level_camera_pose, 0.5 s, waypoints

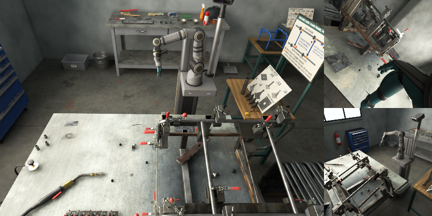R 2 804 1333, 0 100 0, 7 0 -100, 81, tips 13 -8 104, 18 87 105, 3 87 105. Base. Camera 1198, 2 66 76, 100 -3 0
R500701583500600500507500400081t500500500i500500500m500500500 B500500500

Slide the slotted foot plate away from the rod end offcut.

R515730563500600500562500422078t500502501i500498501m500498500
